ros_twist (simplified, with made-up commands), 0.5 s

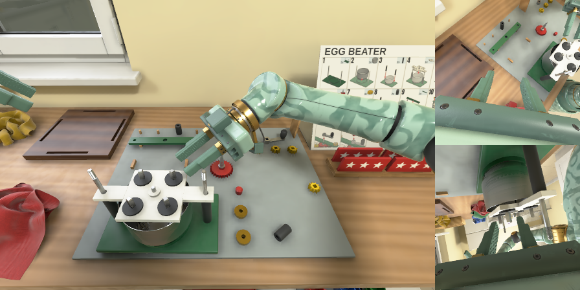R 465 60 991, -43 79 -44, -88 -48 1, 34. L 541 366 1089, 30 -53 -79, -87 -48 0, 50. Base. Head 0 42. Camera 193 0 1279, 74 0 -67, 0 -100 0

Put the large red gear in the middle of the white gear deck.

right_twist: {linear: {x: 0.077, y: -0.067, z: 0.031}, angular: {x: -0.46, y: -0.17, z: -0.46}}
right_gripper: {position: 0.034}
left_twist: {linear: {x: 0.000, y: 0.000, z: 0.000}, angular: {x: 0.00, y: 0.00, z: 0.00}}
left_gripper: {position: 0.050}
cmd_vel: {linear: {x: 0.000, y: 0.000}, angular: {z: 0.000}}
head: {pan: 0.00, tilt: 0.00}
